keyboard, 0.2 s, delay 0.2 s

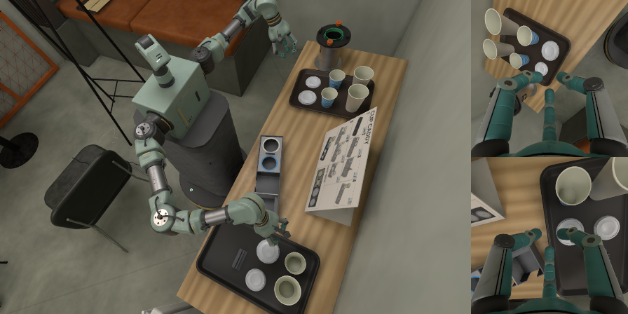R 8 975 163, 33 93 -16, -87 23 -44, 30, tips 0 -23 147, 20 11 147, -20 12 146. L 115 837 934, 36 91 -18, -80 20 -57, 27, tips 0 22 147, 19 -11 146, -19 -11 146. Base. Camera 1130, -13 89 44, 99 15 0

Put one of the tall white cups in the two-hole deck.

R> d7 r10 s41 k1 l1
